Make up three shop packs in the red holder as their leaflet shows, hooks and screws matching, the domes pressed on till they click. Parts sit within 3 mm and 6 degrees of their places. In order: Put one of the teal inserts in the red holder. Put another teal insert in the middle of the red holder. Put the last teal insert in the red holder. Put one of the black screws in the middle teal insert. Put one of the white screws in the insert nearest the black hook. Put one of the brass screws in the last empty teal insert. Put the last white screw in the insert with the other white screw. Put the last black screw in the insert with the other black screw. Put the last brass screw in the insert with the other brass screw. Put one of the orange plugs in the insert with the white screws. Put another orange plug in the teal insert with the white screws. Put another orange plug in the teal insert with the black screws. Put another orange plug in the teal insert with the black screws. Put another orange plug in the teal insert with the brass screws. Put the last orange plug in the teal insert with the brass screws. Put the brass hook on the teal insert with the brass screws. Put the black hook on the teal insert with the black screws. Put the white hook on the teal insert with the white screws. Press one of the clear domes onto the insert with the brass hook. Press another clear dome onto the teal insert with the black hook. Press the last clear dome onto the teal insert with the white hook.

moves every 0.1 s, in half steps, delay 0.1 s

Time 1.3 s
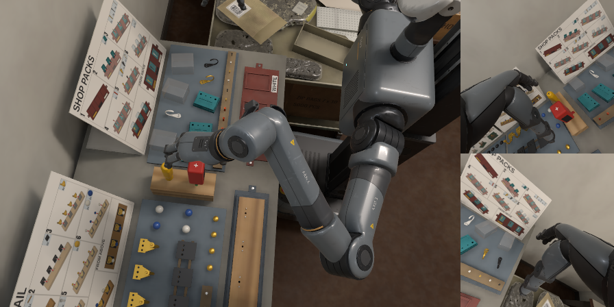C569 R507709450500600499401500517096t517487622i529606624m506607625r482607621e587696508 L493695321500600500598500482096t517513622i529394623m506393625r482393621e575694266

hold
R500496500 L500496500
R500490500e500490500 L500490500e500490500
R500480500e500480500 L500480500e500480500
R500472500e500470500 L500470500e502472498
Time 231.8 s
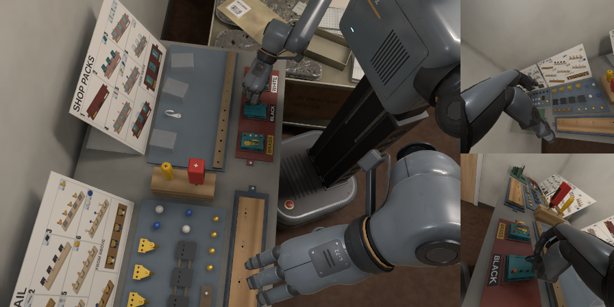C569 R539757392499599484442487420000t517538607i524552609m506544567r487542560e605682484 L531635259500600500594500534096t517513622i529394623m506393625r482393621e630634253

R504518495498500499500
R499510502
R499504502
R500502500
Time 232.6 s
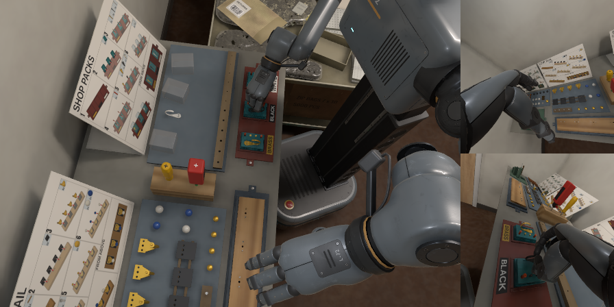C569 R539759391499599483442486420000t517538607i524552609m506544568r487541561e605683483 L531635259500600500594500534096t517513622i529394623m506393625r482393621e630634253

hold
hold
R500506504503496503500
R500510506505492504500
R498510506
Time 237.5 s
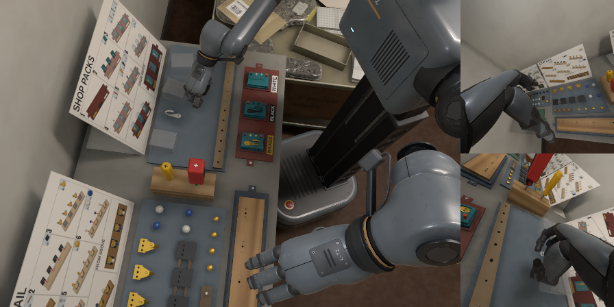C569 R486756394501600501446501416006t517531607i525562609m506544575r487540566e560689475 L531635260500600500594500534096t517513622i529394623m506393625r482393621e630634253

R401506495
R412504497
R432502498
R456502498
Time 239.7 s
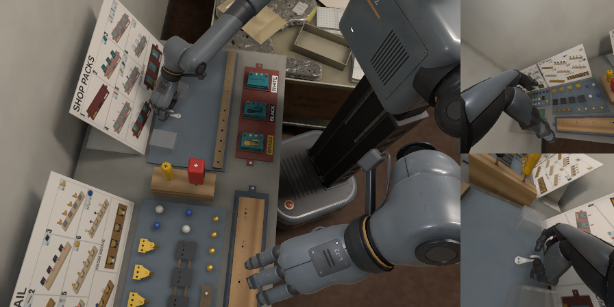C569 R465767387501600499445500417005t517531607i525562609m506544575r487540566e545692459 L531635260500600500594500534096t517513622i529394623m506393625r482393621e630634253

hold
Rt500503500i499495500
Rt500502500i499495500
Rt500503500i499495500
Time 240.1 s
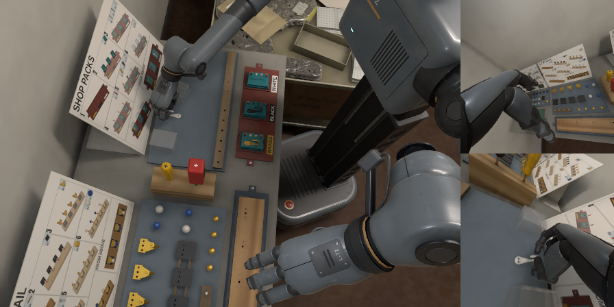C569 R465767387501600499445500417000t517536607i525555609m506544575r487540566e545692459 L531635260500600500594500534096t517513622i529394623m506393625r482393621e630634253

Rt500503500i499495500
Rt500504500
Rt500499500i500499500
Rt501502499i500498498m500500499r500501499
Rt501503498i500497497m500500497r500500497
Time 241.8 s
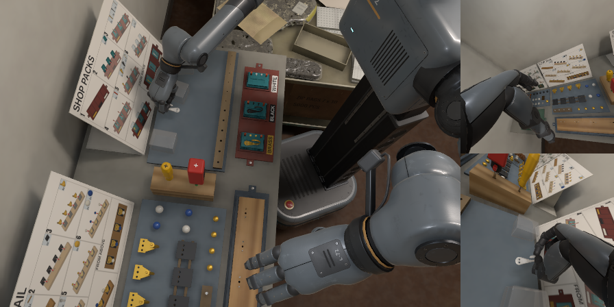C569 R465754387501600499444500417000t517538607i524551609m506544567r487541559e546689465 L531635259500600500594500534096t517513622i529394623m506393625r482393621e630634253

R513488516500528500500
R516496519500534500500
R519498522500534500500
R521500523500534500500
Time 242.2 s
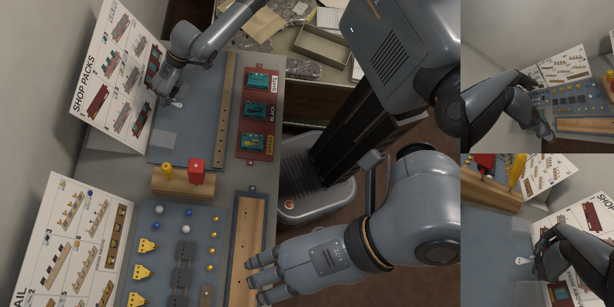C569 R468751392501600499427500431000t517538607i524551609m506544567r487541559e554693467 L531635260500600500594500534096t517513622i529394623m506393625r482393621e630634253

R521500525500536500500
R521500525500536500500
R521500525503536499500
R521502525503536499500
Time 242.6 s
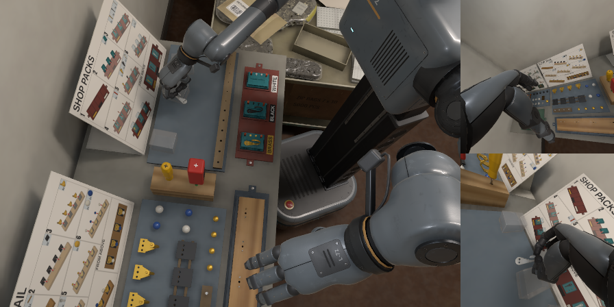C569 R473751397501600499411500454000t517538607i524551609m506544567r487541559e565698465 L531635260500600500594500534096t517513622i529394623m506393625r482393621e630634253

R521500525500536500500
R521500525500536500500
R521500525502536501500
R521502525502536501500
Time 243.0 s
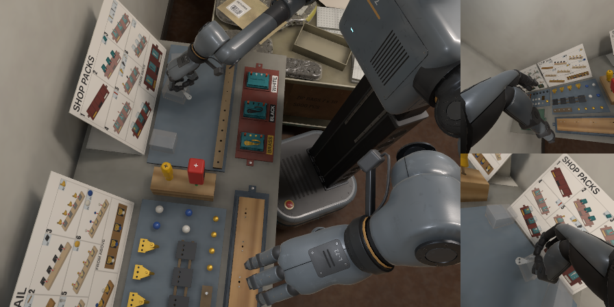C569 R477751403501600499402501481000t517538607i524551609m506544567r487541559e575702462 L531635260500600500594500534096t517513622i529394623m506393625r482393621e630634253

R521502525502536501500
R521500525500534500500
R521500525500534500500
R521500525503536499500
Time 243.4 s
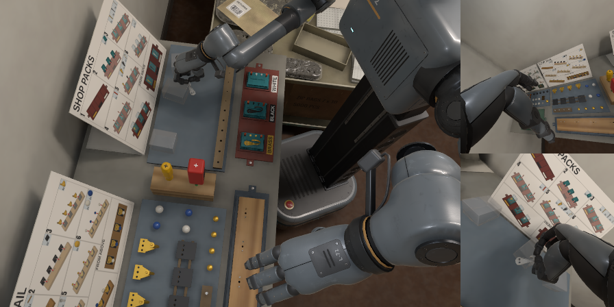C569 R482751409500600499400500508000t517538607i524551609m506544567r487541559e583705457 L531635259500600500594500534096t517513622i529394623m506393625r482393621e630634253

R519500524503536499500
R519502524500536500500
R520502527500536500500
R520500527500536500500e516504480
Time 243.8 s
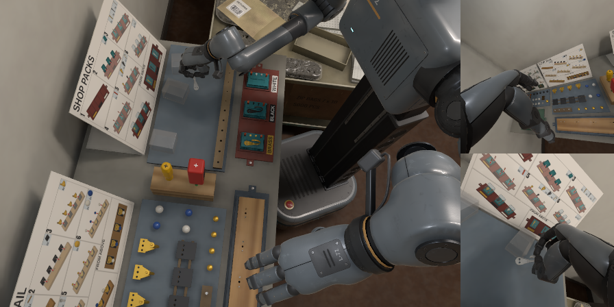C569 R487751414500600499406501535000t517538607i524551609m506544567r487541559e588706451 L531635259500600500594500534096t517513622i529394623m506393625r482393621e630634253

R521500525500536500500e513502481
R521500525503536499500e511504481
R521500525503536499500t501503500i500496497m500500499r500501499e506502489
R518500526500536500500e500500500
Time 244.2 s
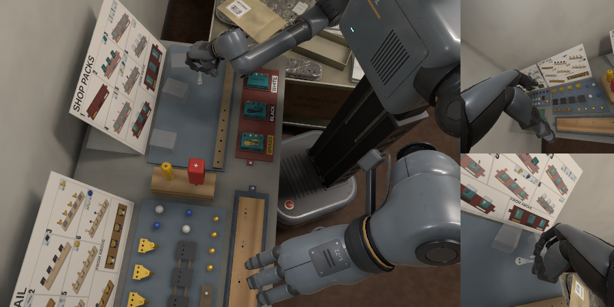C569 R491751420500600499420501560000t517538607i524551609m506544567r487541559e591707448 L531635260500600500594500534096t517513622i529394623m506393625r482393621e630634253

R518500526500536500500e501500498
R520500527501534498500e499502497
R521500525501534498500e496500500
R518502522500536500500e495502496
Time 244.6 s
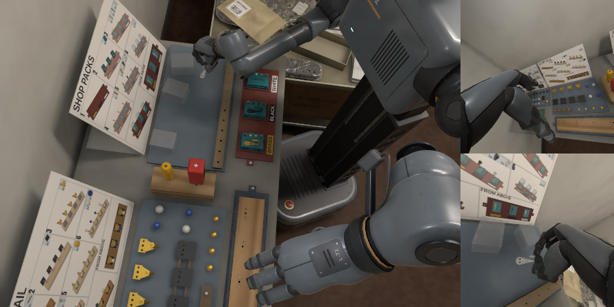C569 R496751426501600499439501579000t517539607i524551609m506544566r487542559e591707448 L531635260500600500594500534096t517513622i529394623m506393625r482393621e630634253

R516508521500534500500e494502493
R513524518501524498500e496500499
R510540512501514498500e495498509
R506548507e497498509
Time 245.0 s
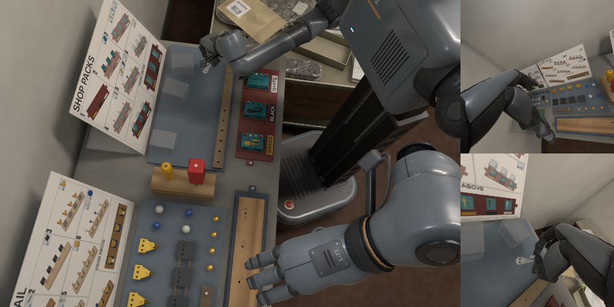C569 R499755430501600499458501591000t517539607i524552609m506544566r487542559e590707448 L531635259500600500594500534096t517513622i529394623m506393625r482393621e630634253

R501544503
R500530500
R500516500
R500508500
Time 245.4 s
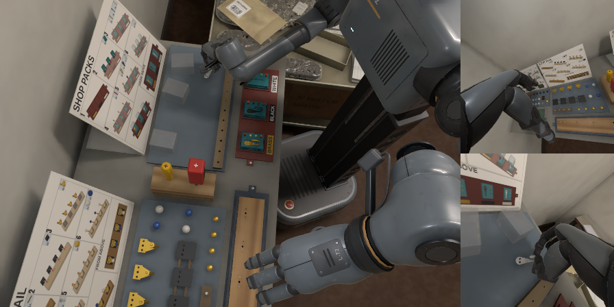C569 R499763431501600499459501591000t517539607i524552609m506544566r487542559e590707448 L531635260500600500594500534096t517513622i529394623m506393625r482393621e630634253

hold
hold
hold
R500506500
R499514502
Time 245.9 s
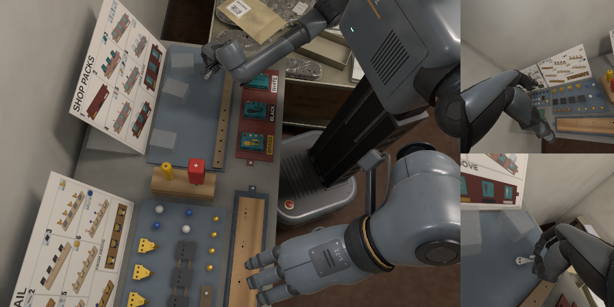C569 R499764431501600499459501591000t517539607i524552609m506544566r487542559e590707448 L531635260500600500594500534096t517513622i529394623m506393625r482393621e630634253

R499516502501502503500
R499514504t501501499i500496497
R499508502t501500500i500499499
R500506500t500499500i500501500
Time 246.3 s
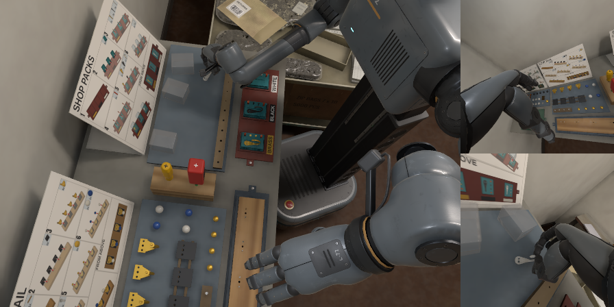C569 R499767431499600500460500592000t517538607i524551609m506544566r487542559e590707448 L531635259500600500594500534096t517513622i529394623m506393625r482393621e630634253

Rt500499501i500502501
Rt500498501i500503501
Rt500497500i500503500
Rt501493501i501507500m500500501r500500501
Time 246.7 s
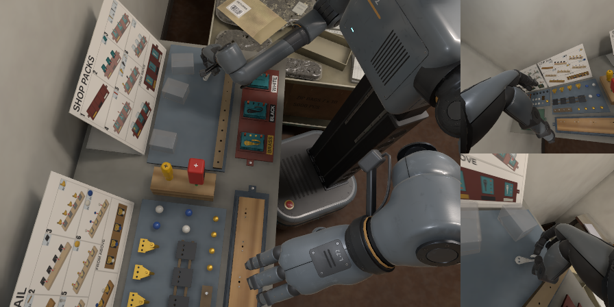C569 R499767431500600500460500592000t516537607i525554610m506544566r487542559e590707448 L531635260500600500594500534096t517513622i529394623m506393625r482393621e630634253

Rt501492500i501509499m500500505r500499504
Rt501495500i501506500m500500506r500498506
Rt500499500m500500506r500499505
R500498500m500500504r500499504
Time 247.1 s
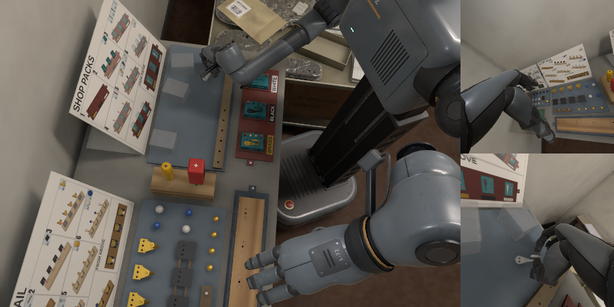C569 R499767431500600500460500592007t517530607i525562609m506544571r487541563e590707448 L531635259500600500594500534096t517513622i529394623m506393625r482393621e630634253

R500484500
R500472500
R500468500m500500501r500500501
R502472501
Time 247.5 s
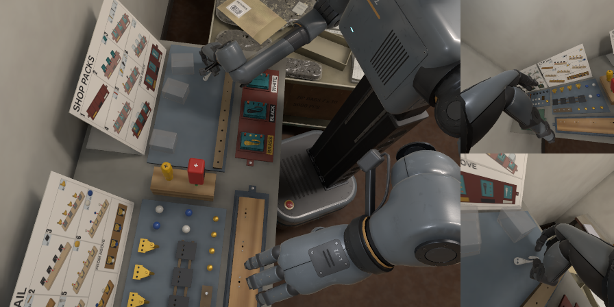C569 R499763431500600500460500592006t517530608i525562609m506544574r487540566e590707448 L531635260500600500594500534096t517513622i529394623m506393625r482393621e630634253

R500484500
hold
hold
hold
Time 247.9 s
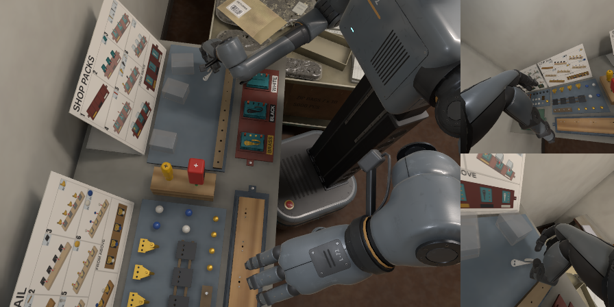C569 R499760431500600500460500592006t517530608i525562609m506544575r487540567e590707448 L531635260500600500594500534096t517513622i529394623m506393625r482393621e630634253

R499490502500498500500
R497480501500494500500
R498486499500482500500e503492527
R498496499500470500500
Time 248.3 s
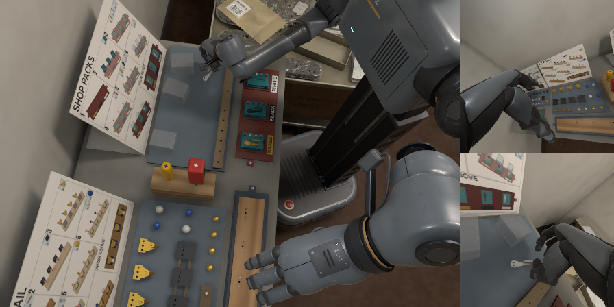C569 R499758431500600500456500590006t517530608i525562609m506544575r487540567e591706451 L531635259500600500594500534096t517513622i529394623m506393625r482393621e630634253

R499500502500464500500
R499500502498464499500
R500500500498464499500
R501498498500464500500
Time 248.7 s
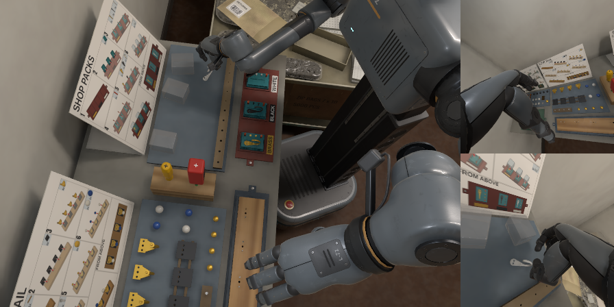C569 R498758431500600499434501575006t517530608i525562609m506544575r487540567e593703459 L531635260500600500594500534096t517513622i529394623m506393625r482393621e630634253

R498498499499464502500
R498500499499464502500
R500500500500464500500e500474545
R499500502498464499500
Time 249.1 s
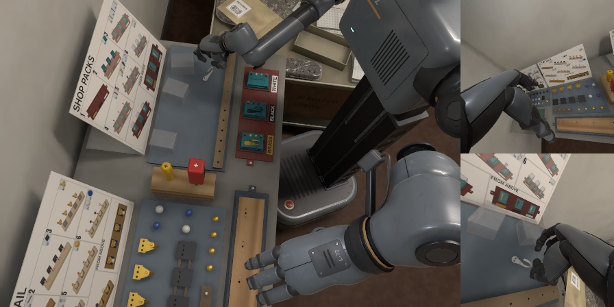C569 R498758431500600500416500554006t517530608i525562609m506544575r487540567e594698468 L531635259500600500594500534096t517513622i529394623m506393625r482393621e630634253

R497500501498464499500
R497500501500464500500
R498500499500464500500
R498500499498464499500
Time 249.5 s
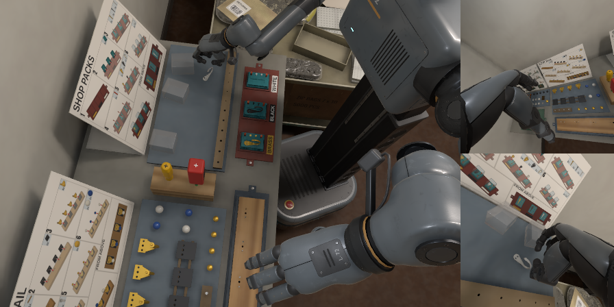C569 R497758431500600500404500528006t517530608i525562609m506544575r487540567e594692477 L531635260500600500594500534096t517513622i529394623m506393625r482393621e630634253

R497498501497464501500
R497498501499464502500e483462541
R499500502500464500500
R497502501498464499500
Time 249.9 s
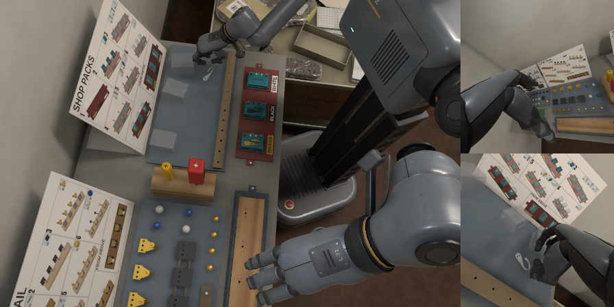C569 R497758431500600499400500500006t517530608i525562609m506544575r487540567e590684486 L531635260500600500594500534096t517513622i529394623m506393625r482393621e630634253

R497502501498464499500
R497500501500464500500
R497498501500464500500
R497498501500466500500
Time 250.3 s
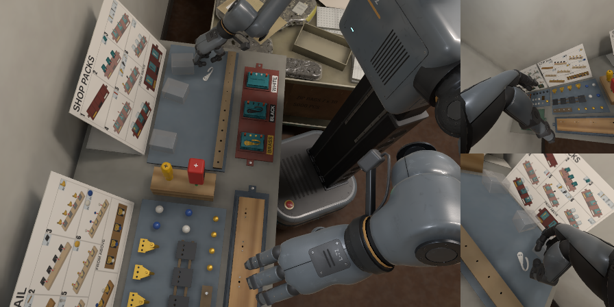C569 R496758431500600499404500472006t517530608i525562609m506544575r487540567e583675492 L531635260500600500594500534096t517513622i529394623m506393625r482393621e630634253

R497500501500466500500
R498500499498464499500
R498500499498464499500
R497500501500464500500
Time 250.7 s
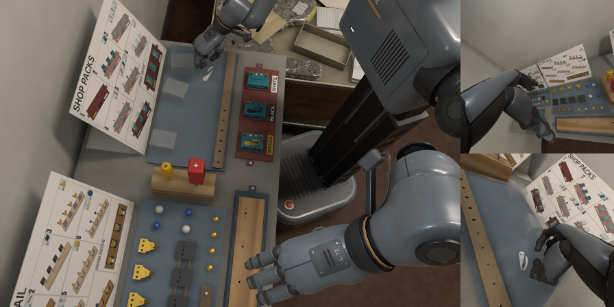C569 R496758431500600499415500447006t517530608i525562609m506544575r487540567e573664497 L531635260500600500594500534096t517513622i529394623m506393625r482393621e630634253

R497500501500464500500
R497498501498464499500
R497498503498464499500
R497500503500466500500
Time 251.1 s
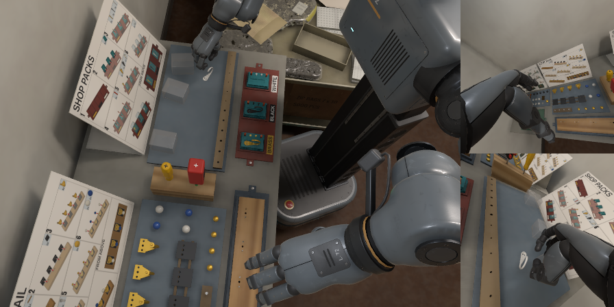C569 R496758431500600498433499425006t517530608i525562609m506544575r487540567e559652497 L531635260500600500594500534096t517513622i529394623m506393625r482393621e630634253

R497500503501472498500
R499498502501476498500
R499498502500478500500
R499500502498478499500
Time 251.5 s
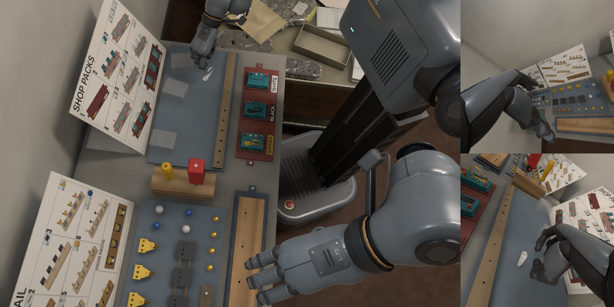C569 R495758431500600499453499412006t517530608i525562609m506544575r487540567e546641493 L531635260500600500594500534096t517513622i529394623m506393625r482393621e630634253

R499500502498476499500e449466470
R499500502500474500500
R503502499501470498500
R501500498501466498500
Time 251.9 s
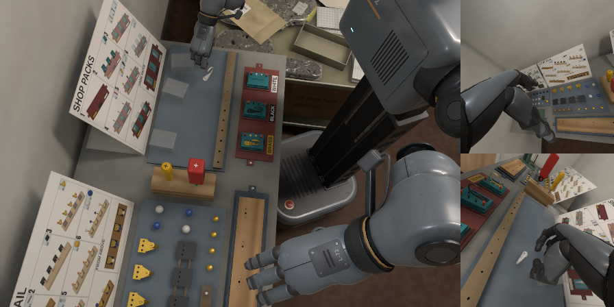C569 R494758431500600498470499405006t517530608i525562609m506544575r487540567e536636487 L531635260500600500594500534096t517513622i529394623m506393625r482393621e630634253

R499502502501464498500
R499502502500464500500
R498502499500464500500
R498500499501464498500e480510480
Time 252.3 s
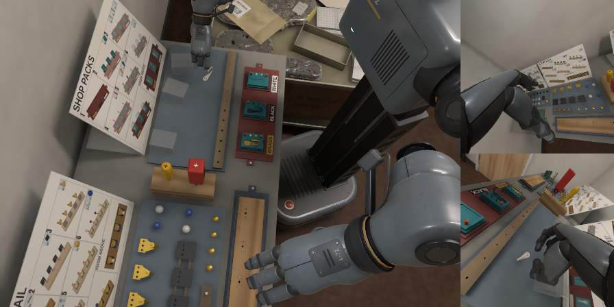C569 R494758432500600499497499400006t517530608i525562609m506544575r487540567e529635481 L531635259500600500594500534096t517513622i529394623m506393625r482393621e630634253

R498500499501464498500
R500502500500464500500e488516487
R498500499498466499500
R500500500498470499500
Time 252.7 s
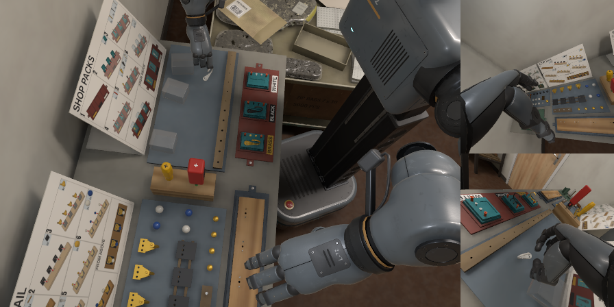C569 R494758431501600499525499403006t517530608i525562609m506544575r487540567e526638478 L531635260500600500594500534096t517513622i529394623m506393625r482393621e630634253

R498500499500476500500
R498502499500484500500e496512494
R498502499500492500500
R500504500
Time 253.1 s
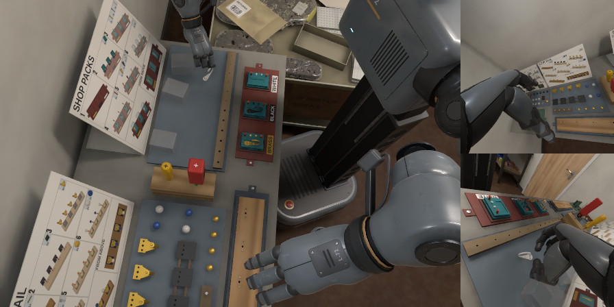C569 R494758431501600499540498408006t517530608i525562609m506544575r487540567e525640476 L531635259500600500594500534096t517513622i529394623m506393625r482393621e630634253

R500504500
hold
hold
hold
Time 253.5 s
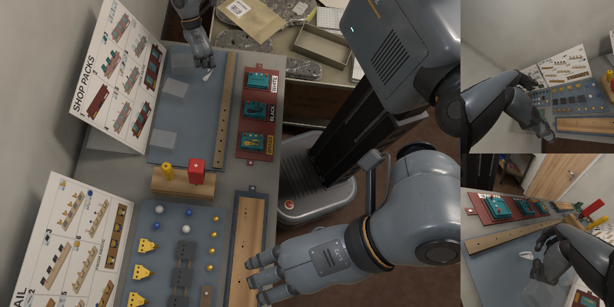C569 R494759431501600499540499408006t517530608i525562609m506544575r487540567e525640476 L531635260500600500594500534096t517513622i529394623m506393625r482393621e630634253

hold
R509508493502500501500
R518516485
R520526486
R515532489502500501500
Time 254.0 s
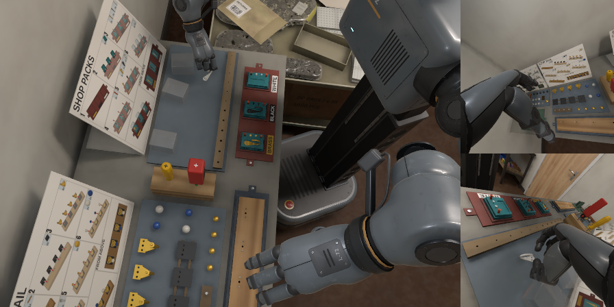C569 R496761429501600500540499408006t517530608i525562609m506544575r487540567e525642475 L531635260500600500594500534096t517513622i529394623m506393625r482393621e630634253

R509528493
R501520498
R500510500
R500502500
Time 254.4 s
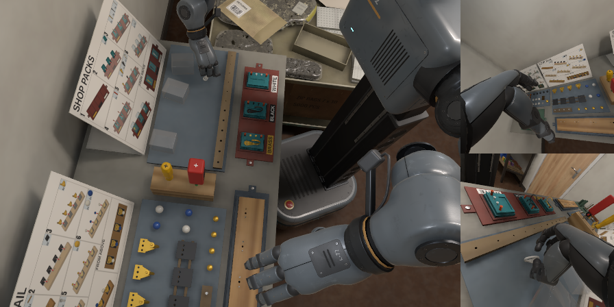C569 R498767428501600500540500408006t517530608i525562609m506544575r487540567e524645474 L531635260500600500594500534096t517513622i529394623m506393625r482393621e630634253

hold
Rt500502500i500497500
Rt500505500i499495500
Ri499495500
Ri499495500
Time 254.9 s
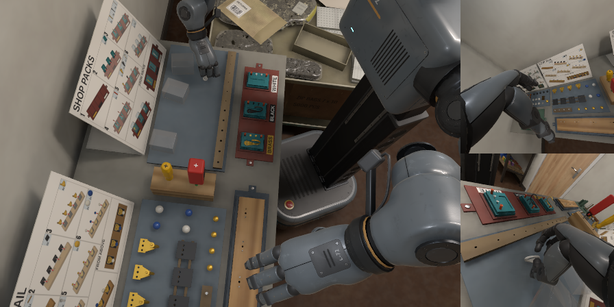C569 R498767428501600500540500408001t517533608i525559609m506544575r487540567e524645474 L531635260500600500594500534096t517513622i529394623m506393625r482393621e630634253

Rt500503500i499495500
Rt500503500i499494500
Rt500503500
Rt500504500
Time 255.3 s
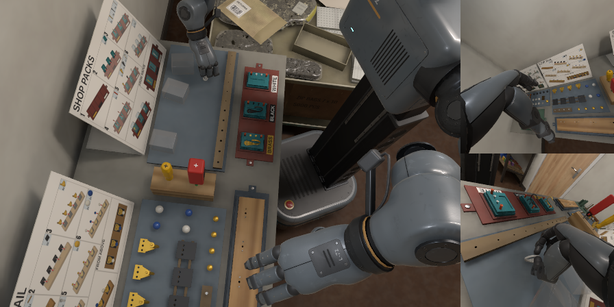C569 R498767428501600500540500408000t517537608i524552610m506544575r487540567e524645474 L531635260500600500594500534096t517513622i529394623m506393625r482393621e630634253

Rt501501498i500498498
Rt501503497i500496496m500500497r500500497
Ri500496497
Rm500500497r500500497
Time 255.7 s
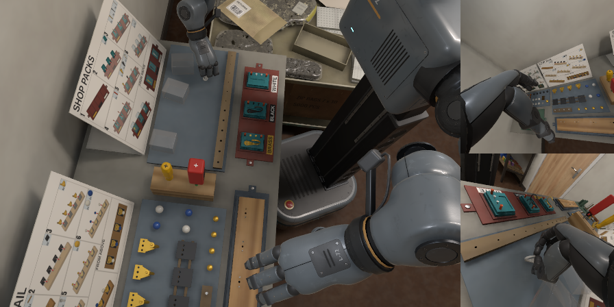C569 R498767428501600500540500408000t517538607i524551608m506544573r487540565e524645474 L531635260500600500594500534096t517513622i529394623m506393625r482393621e630634253

Rm500500497r500500497
Ri500497499m500500497r500500497
Rm500500497r500500497
R500498500
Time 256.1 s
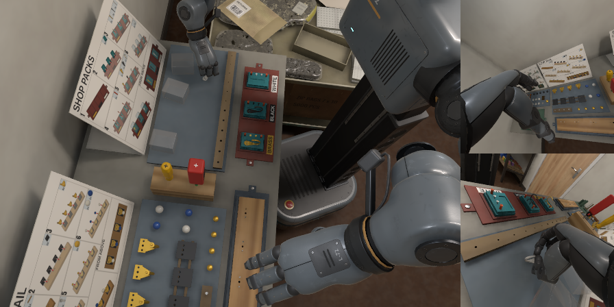C569 R498767428501600500540500408000t517538607i524550608m506544569r487540561e524645474 L531635260500600500594500534096t517513622i529394623m506393625r482393621e630634253

R504486500t501503499m500500497r500501498
R509474499500502500500
R518472496498512499500
R532478495496524499500
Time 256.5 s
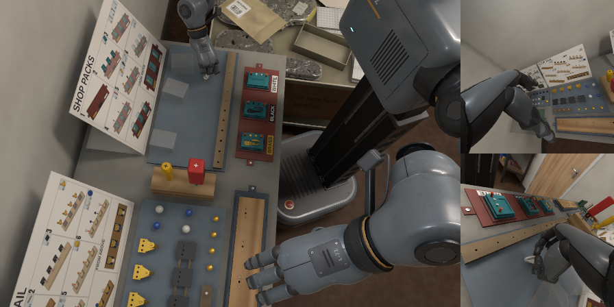C569 R499763428501600500539500408000t517538607i524550609m506544566r487541559e526641477 L531635260500600500594500534096t517513622i529394623m506393625r482393621e630634253

R545484493494530498500
R551488494494534498500
R554490492494536498500
R553490490494536498500
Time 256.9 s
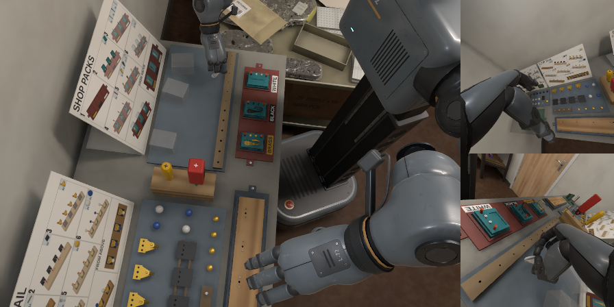C569 R509760426502600496515496401000t517538607i524550609m506544566r487541559e535638486 L531635260500600500594500534096t517513622i529394623m506393625r482393621e630634253

R553488490494534498500
R552488492494532498500
R542492496496526499500
R531494497498520499500
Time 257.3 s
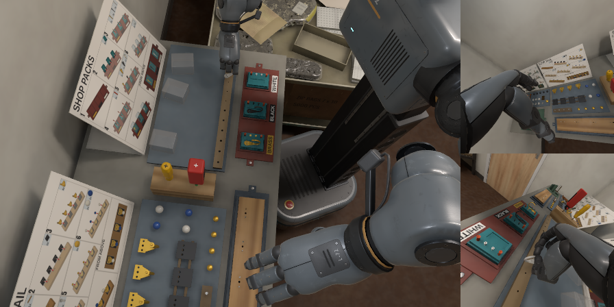C569 R520758424503600492489492401000t517538607i524550609m506544566r487541559e547637493 L531635260500600500594500534096t517513622i529394623m506393625r482393621e630634253

R526496495498516499500
R526496495498514499500
R526496493498514499500
R526496493496514499500
